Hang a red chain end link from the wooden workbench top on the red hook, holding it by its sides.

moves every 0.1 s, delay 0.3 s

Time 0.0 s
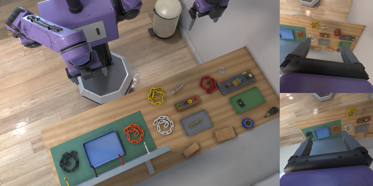C574 R456678316500600500594500534094e396662360 L556666365500600500594500534094e504656412

hold
L500501499
L502507497501502501500
L506517492503505503500
L511530486505509506500e518508492
L515544480507513508500e527512489
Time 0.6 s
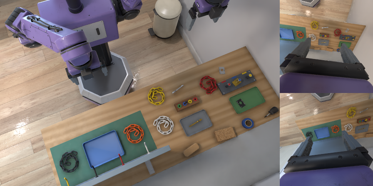C574 R456678316500600500594500534094e396662360 L556666364500600500594500534094e504656412

L519557477508516510500e532517487
L520569475508520511500e536522484
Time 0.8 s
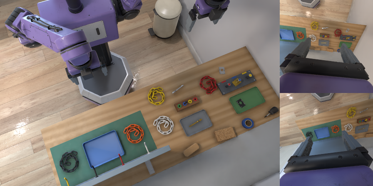C574 R456678317500600500594500534094e396662360 L557671362497600503596502529094e507658411

L520579475507523513500e540527484
L519588476506526513500e543533485
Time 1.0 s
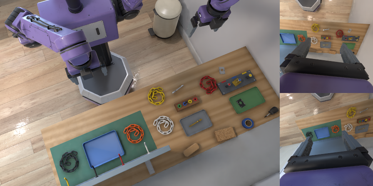C574 R456678316500600500594500534094e396662360 L561681358491599509598507520094e512660408

L519595478504528514500e545539487
L518600482500530513500e547543491
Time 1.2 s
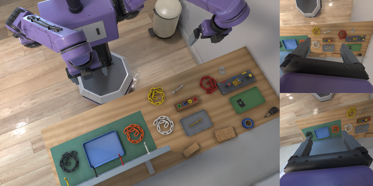C574 R456678316500600500594500534094e396663360 L564691355487598514599512510094e520665405

L517601486497531513500e545548497
L517600491493531511500e542550503
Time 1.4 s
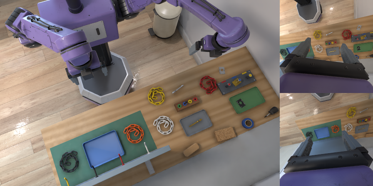C574 R456678316500600500594500534094e396663360 L568712349479595522597523490094e528672402

L518596495490531509500e539552508
L520590499487530507500e535552515
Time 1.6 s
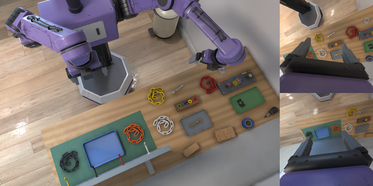C574 R456678316500600500594500534094e396662360 L571731346476593526590532471094e536681401

L524582503485528504500e531551521
L528573507483526501500e527547526
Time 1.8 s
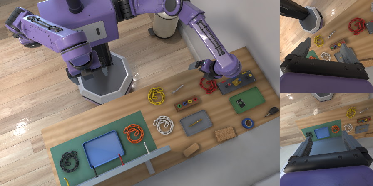C574 R456678316500600500594500534094e396662360 L574749345474593526580536452094e543691401

L532562511483524497500e522541531
L536551514484522494500e517536533
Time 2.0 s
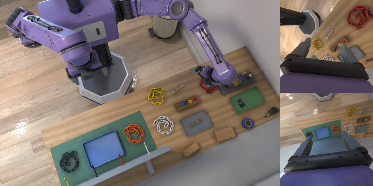C574 R456678316500600500594500534094e396662360 L578765345475594523569534436094e549700404

L538541516486519491500e513532533
L538532517488516490500e510527530
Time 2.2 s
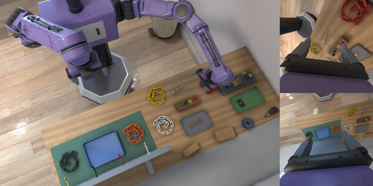C574 R456678316500600500594500534094e396662360 L584777347478596517557526422094e554708409

L535523518490514490500e507520529
L531515517492511490500e505515526
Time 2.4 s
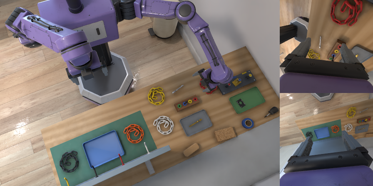C574 R456678316500600500594500534094e396662360 L591785350485598510548516414094e556714415

L525509514495508492500e502510520
L517505509497505494500
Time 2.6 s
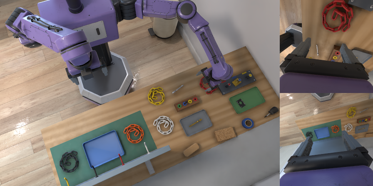C574 R456678316500600500594500534094e396662360 L596789353490599506542510410094e558719420

L509503504
L503501501499501498500
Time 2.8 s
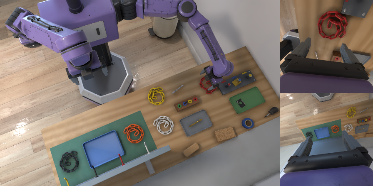C574 R456678317500600500594500534094e396663360 L603792356497600501535502406094e558721424

hold
hold
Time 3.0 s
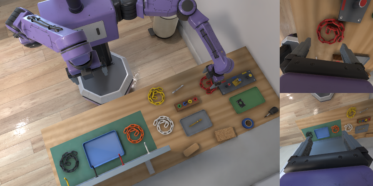C574 R456678317500600500594500534094e396662360 L604793357499600500533501406094e558721425

hold
L500501500500500500460
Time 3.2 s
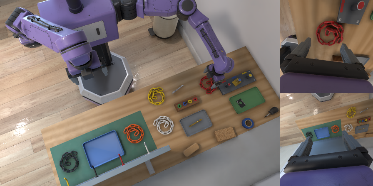C574 R456678316500600500594500534094e396662360 L605793357500600500533500406094e558721425

L500505500500501500460
L501510500500501500460
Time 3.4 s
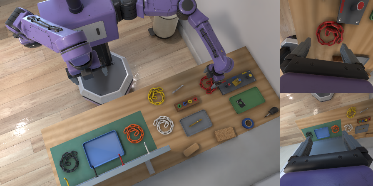C574 R456678316500600500594500534094e396662360 L605793358500600500533500406094e558721425

L502514501500501500471
L502515501
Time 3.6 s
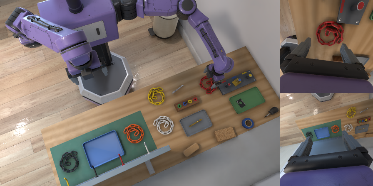C574 R456678316500600500594500534094e396662360 L605793358500600500533500406071e558721425

L502515501500501500500
L501515500
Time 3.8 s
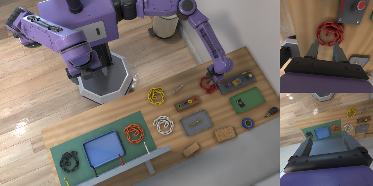C574 R456678316500600500594500534094e396662360 L605795357500600500532500405032e558722425

L501515500500501500500
L501515500
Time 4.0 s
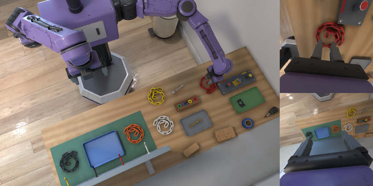C574 R456678316500600500594500534094e396662360 L606799358500600500532500405026e558723424

L501515500
L500515501
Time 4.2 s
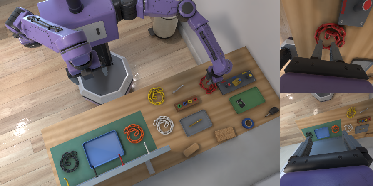C574 R456678316500600500594500534094e396662360 L606801358500600500531500405026e558723423

L500515500500500500500
L499513500
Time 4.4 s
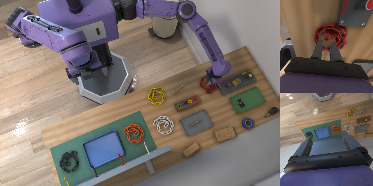C574 R456678316500600500594500534094e396662360 L606805358500600500531500405026e558724422

L500510499
L501506501
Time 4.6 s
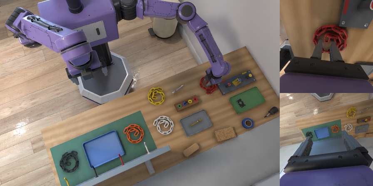C574 R456678316500600500594500534094e396662360 L606807358500600500531500405026e558725421

hold
hold
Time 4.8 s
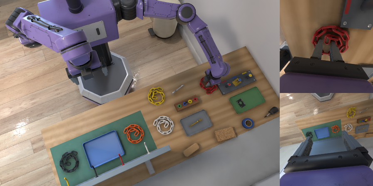C574 R456678316500600500594500534094e396662360 L606810358500600500531500405026e558726420

L500500500
L500500500500500500473
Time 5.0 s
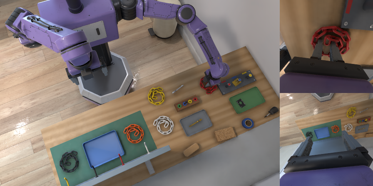C574 R456678316500600500594500534094e396662360 L606810358500600500531500405026e558726420

hold
hold
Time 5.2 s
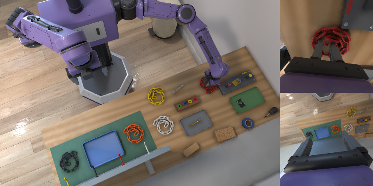C574 R456678316500600500594500534094e396662360 L606810358500600500531500405026e558726420

hold
hold
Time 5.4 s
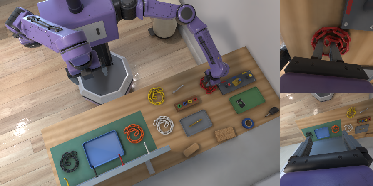C574 R456678316500600500594500534094e396662360 L606810358500600500531500405020e558726420

hold
L500493500
L500486500
L500476499
L500471500498500499500
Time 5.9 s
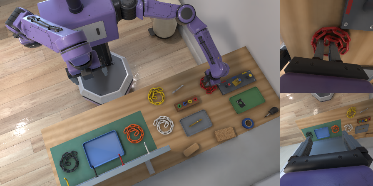C574 R456678316500600500594500534094e396662360 L606810358500600500531500405020e558726420

L500463499496497497500
L501458499493494495500
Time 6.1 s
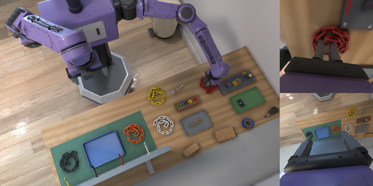C574 R456678316500600500594500534094e396662360 L607806358500600500531500405020e558724421

L502451498491491494500
R497500500 L502446497489490493500
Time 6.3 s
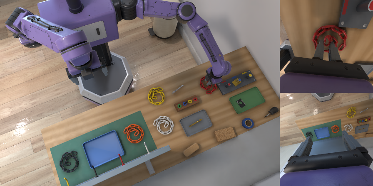C574 R456678316500600500594500534094e396662360 L607800358502600498531497405020e558722425

R488500496 L502441497488489493500
R476499491 L502438497487488493500
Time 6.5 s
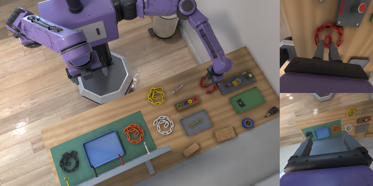C574 R456678316500600500594500534094e396662360 L607791357506600492536491407020e558721431

R466499487 L502435497487488493500
R461500486 L501434497486488493500
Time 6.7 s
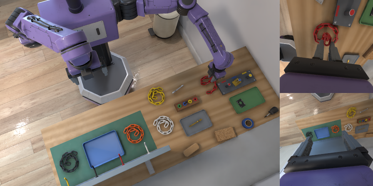C574 R455678316500600500594500534094e395662361 L607780357511598485542482411020e558720437

R460500486 L502434497486488494500
R461500486 L502435497485488495500
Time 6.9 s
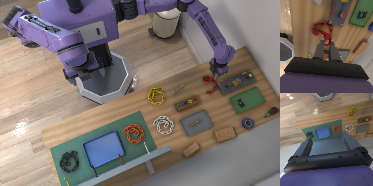C574 R451678315500600500594500534094e390660361 L608772357516597480546475415020e557721442

R461500486 L503435497485489495500
R461500485 L502435497484489495500
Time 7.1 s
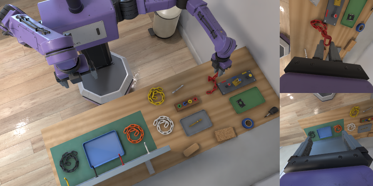C574 R442678311500600500594500534094e384658361 L608756356523593471553463423020e557721445

R461500486 L501434496484490495500
R460499486e473500496 L499434495484490496500
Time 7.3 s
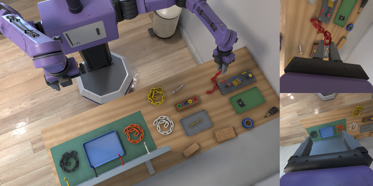C574 R435678309500600500594500534094e379657361 L609744355528589464557454432020e556721446

R460500486 L496434493483490497500
R461500485 L492435490482490498500
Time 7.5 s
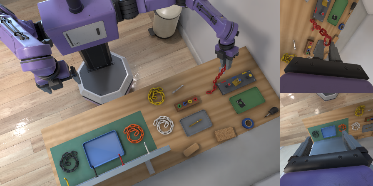C574 R427678306500600500594500534094e374657361 L609732355534584457559446441020e556721447

R461500485 L486437486481491498500
R462500486 L480439483481492499500
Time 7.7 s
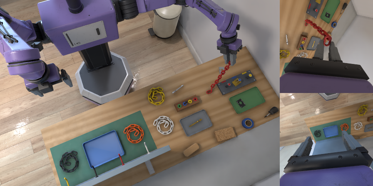C574 R422678304500600500594500534094e369657360 L609723354537580452561440448020e556719446

R466500488 L473444478481493500500e501490491
R471500490 L468449474481494501500
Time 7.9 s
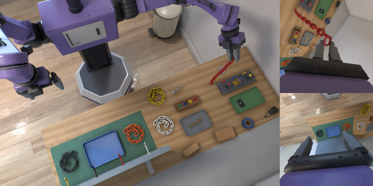C574 R415678301500600500594500534094e364658360 L607711352541573446564434460020e556717445

R482500494 L462457469480494501500
R493500497 L458463466479495501500
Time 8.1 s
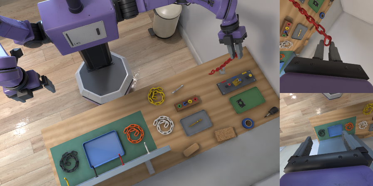C574 R406678298500600500594500534094e361658360 L602697348545564438565429474020e556714444

L454472465479496502500
L451479463479497503500
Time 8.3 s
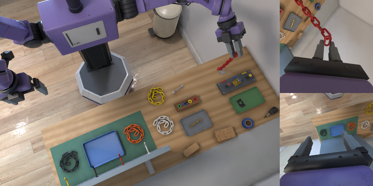C574 R402678297500600500594500534094e358658360 L595689342547557432567427486020e556712442

L449485462479497503500
L448489461479497504500
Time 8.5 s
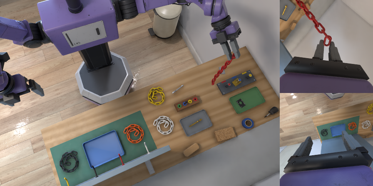C574 R402678297500600500594500534094e359658360 L589684337549550428567426495020e556711440

L448493461480498504500
L447495461480499505500
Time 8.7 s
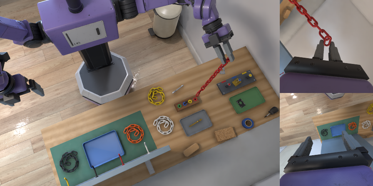C574 R402678297500600500594500534094e359658360 L580680331550541423569428506020e556709438

L447497462484500507500
L447499463488500511500e495484467
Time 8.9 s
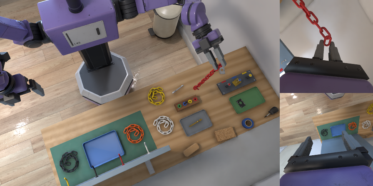C574 R402678297500600500594500534094e359658360 L568678322551530419571432519020e556707435

L447500463491500513500e491480462
L447500462492500513500e488479460
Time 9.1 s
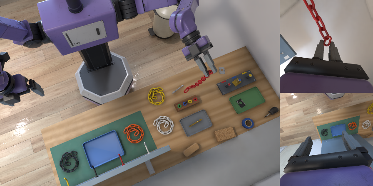C574 R402678297500600500594500534094e359658360 L558678314550522416573438527020e556704431

L447500462492500513500e485478461
L447502463493500513500e482480459
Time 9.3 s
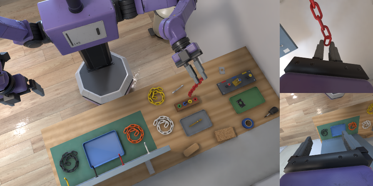C574 R402678297500600500594500534094e359658360 L549678308548521415578446531020e554701424

L447504464493500513500e479483458
L447505464493500513500e477485458
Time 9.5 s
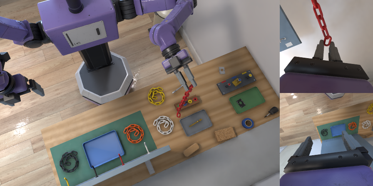C574 R402678297500600500594500534094e359658360 L539678300547521414582454533020e551696416

L448507464493500513500e475488459
L449510464493500513500e473491460
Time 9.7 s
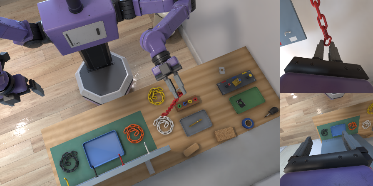C574 R402678297500600500594500534094e359658360 L529678294545521413586462535020e548693408

L452511467493500512500e473494463
L456512469494500512500e474497466
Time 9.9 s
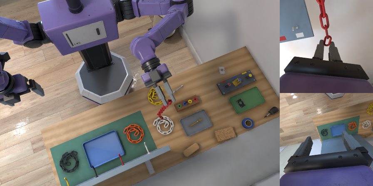C574 R402678297500600500594500534094e359658360 L522679289544521413588469537020e543690400

L462512474495501510500e477500471
L467513477496501509500
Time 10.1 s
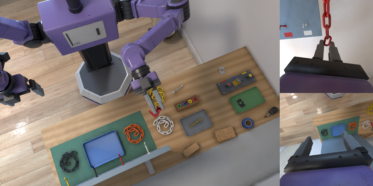C574 R402678297500600500594500534094e359658360 L512681282543521412590478538020e538689393

L473511481496500508500
L478510484497500506500
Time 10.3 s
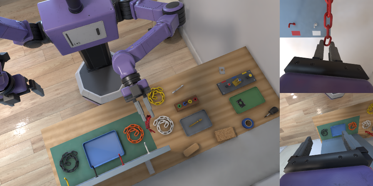C574 R402678297500600500594500534094e359658360 L504683276541521411591487539020e533689387

L483508488497500505500
L487506492
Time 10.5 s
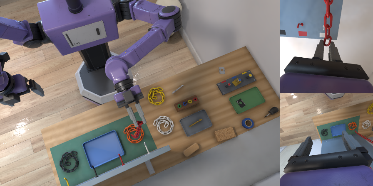C574 R402678297500600500594500534094e359658360 L497686271540521411592494539020e529689383

L492504496499500502500
hold
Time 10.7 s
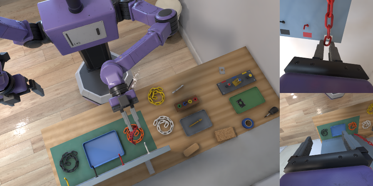C574 R402678297500600500594500534094e359658360 L494688269539521410592498539020e527689381

hold
hold
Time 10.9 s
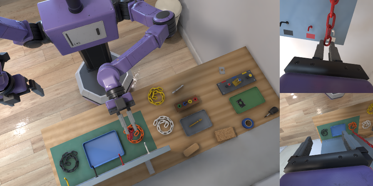C574 R402678297500600500594500534094e359658360 L492689268539520410592499539020e525689380

hold
hold
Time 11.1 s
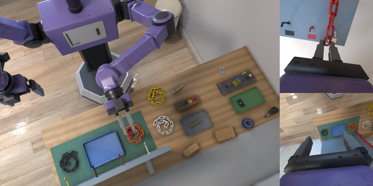C574 R402678297500600500594500534094e359658360 L492689267539521410592500539020e525689380

hold
hold
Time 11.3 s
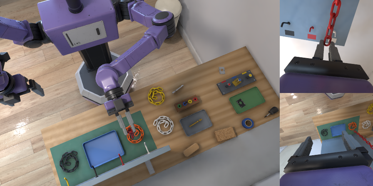C574 R402678297500600500594500534094e359658360 L492689267539521410592500539020e525689380

hold
hold
